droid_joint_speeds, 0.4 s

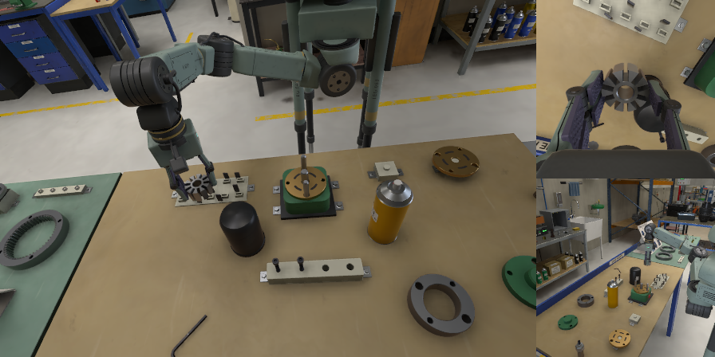R joints 71 111 -75 78 -72 108 -20, 706 -261 165, 1 -1 -100, -54 84 -1, 55. Torso joints 554. Base. Camera 1030 45 600, -61 -26 -75, -22 96 -15

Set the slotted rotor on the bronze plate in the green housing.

[0.11, 0.15, 0.26, 0.64, 0.36, -0.02, 0.72, 0.66, 0.000, 0.000, 0.000, 0.000]
